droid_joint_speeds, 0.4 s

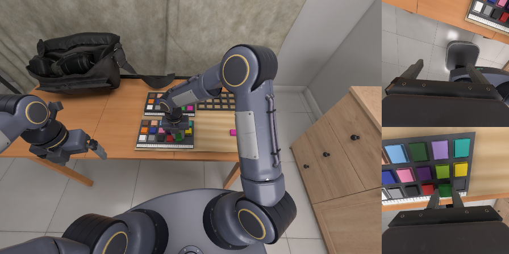R joints -22 52 4 96 -28 51 58, 433 -22 58, -9 -6 -99, -18 -98 7, 29. L joints -19 -12 -16 122 -25 73 12, 288 278 252, 0 0 -100, 0 -100 0, 110. Torso joints 465. Base. Camera 42 -11 717, 54 -10 -83, -17 -99 0

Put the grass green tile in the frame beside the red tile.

[0.00, 0.07, -0.03, 0.02, -0.03, -0.15, 0.04, 1.00, 0.00, 0.00, 0.00, 0.00, 0.00, 0.00, 0.00, 0.00, 0.000, 0.000, 0.000, 0.000]
